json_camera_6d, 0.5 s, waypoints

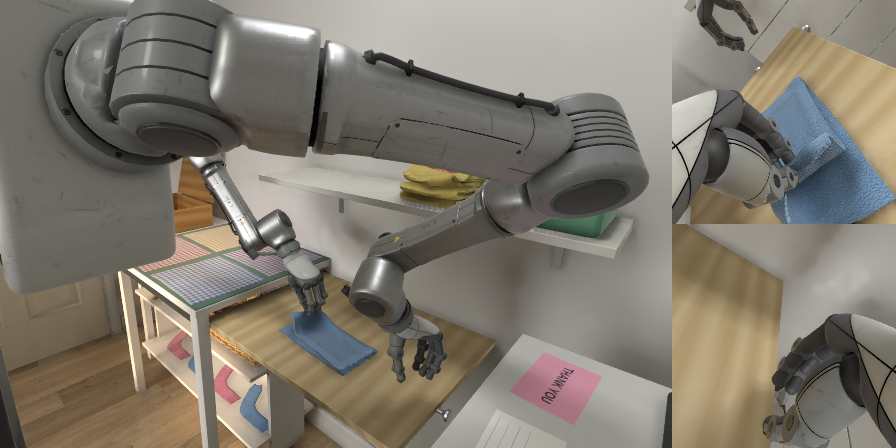R 144 283 747, -2 96 29, 86 -13 50, 30, tips 15 27 135, 25 74 135, 6 74 135, -12 74 132. L -74 221 1018, 13 92 38, -67 -20 71, 0, tips 18 -49 132, 24 -65 134, 7 -63 135, -12 -61 132. Base. Camera 1299, 2 -96 -29
{"right": {"position": [0.144, 0.283, 0.747], "rotation": [-0.518, -0.255, 0.816, 0.855, -0.130, 0.502], "gripper": 0.030, "thumb": [0.015, 0.027, 0.135], "index": [0.025, 0.074, 0.135], "middle": [0.006, 0.074, 0.135], "ring": [-0.012, 0.074, 0.132]}, "left": {"position": [-0.074, 0.221, 1.018], "rotation": [-0.731, 0.348, -0.587, -0.670, -0.203, 0.714], "gripper": 0.000, "thumb": [0.018, -0.049, 0.132], "index": [0.024, -0.065, 0.134], "middle": [0.007, -0.063, 0.135], "ring": [-0.012, -0.061, 0.132]}, "base": [0.000, 0.000, 0.000]}

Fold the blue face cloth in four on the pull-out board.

{"right": {"position": [0.145, 0.283, 0.746], "rotation": [-0.518, -0.256, 0.816, 0.855, -0.130, 0.502], "gripper": 0.031, "thumb": [0.015, 0.027, 0.134], "index": [0.025, 0.074, 0.135], "middle": [0.006, 0.074, 0.135], "ring": [-0.012, 0.074, 0.132]}, "left": {"position": [-0.056, 0.201, 0.992], "rotation": [-0.733, 0.374, -0.569, -0.668, -0.240, 0.704], "gripper": 0.000, "thumb": [0.022, -0.081, 0.114], "index": [0.022, -0.046, 0.126], "middle": [0.006, -0.053, 0.130], "ring": [-0.012, -0.061, 0.132]}, "base": [0.000, 0.000, 0.000]}
